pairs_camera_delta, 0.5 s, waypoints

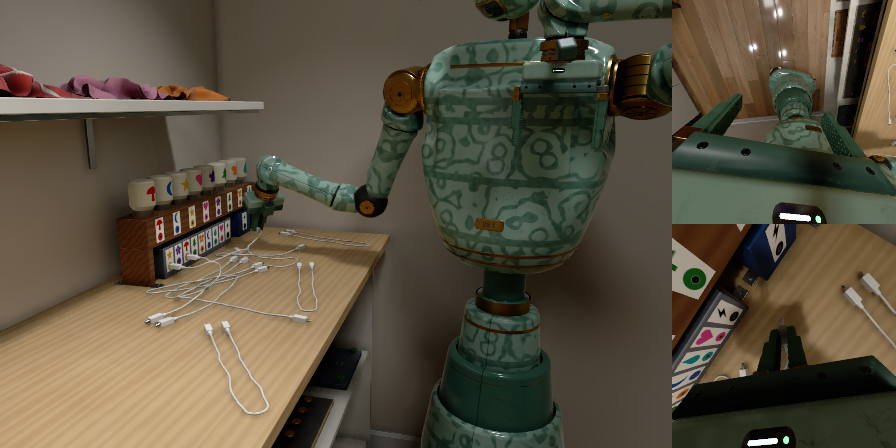R -238 6 1558, -28 75 60, 84 -12 54, 11. L 355 -137 837, 0 97 23, -83 -13 54, 110. Base. Camera 412, 0 -97 -22

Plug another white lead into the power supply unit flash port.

R: position x=-10 y=-13 z=+70 rotation rx=+0.3 ry=-24.8 rz=-5.2 grip=-11 | L: position x=+0 y=+0 z=+0 | base forward=+0 left=+0 turn_left=+0.0
